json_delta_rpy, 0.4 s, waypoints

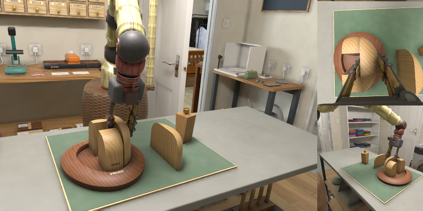R 681 24 116, -28 -11 -95, -37 93 0, 47. Base. Camera 1430 21 453, -94 15 -32, 14 99 6

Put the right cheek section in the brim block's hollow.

{"arm": {"position": {"x": 0.2, "y": -0.1, "z": -9.0}, "grip": 0.28}}
